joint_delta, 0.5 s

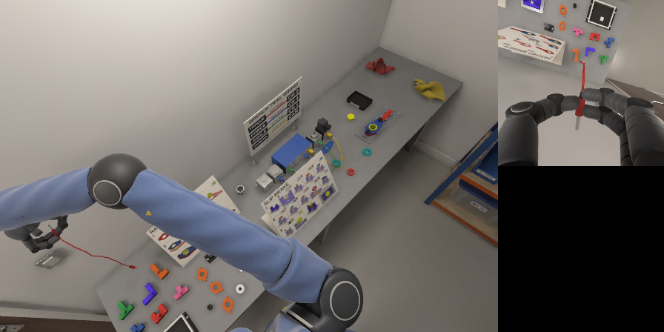R joints 126 -6 -130 57 -74 52 58, 924 104 1414, 1 0 -100, 0 100 0, 3, tips 0 -14 158, 15 11 160, -15 13 161. Torso joints 871. Base. Camera 105 -117 2245, 40 -35 -85, -81 -57 -14

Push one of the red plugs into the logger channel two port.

R562621579738529422806497t500517489i500487493m500483491 T499 B500500500
